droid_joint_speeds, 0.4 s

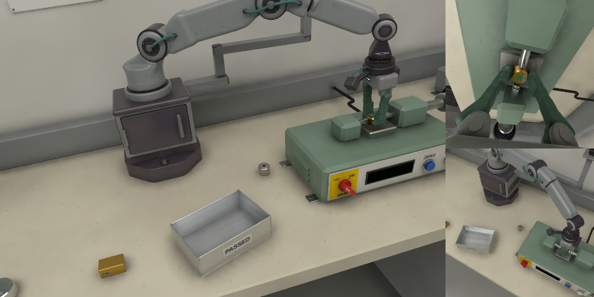R joints -63 70 42 3 66 -25, 250 523 1001, -3 5 -100, -100 4 3, 28. Camera 920 -3 1427, -84 17 -52, 26 96 -10

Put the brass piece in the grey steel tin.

[0.00, -0.12, -0.01, 0.00, 0.13, 0.01, 1.00]
